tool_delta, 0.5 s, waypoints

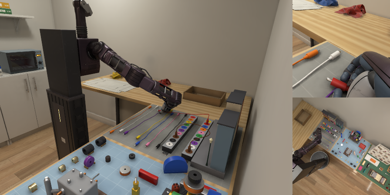R 105 492 1056, -49 86 13, 26 -1 97, 8, tips 15 25 90, 15 54 91, 5 36 62, -8 34 55, -18 32 50. Base. Camera 490, 1 35 94, 100 -3 0

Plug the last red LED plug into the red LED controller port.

R500500502500500500494t499504500i500495500m500500500r500500500l500500500 B500500500
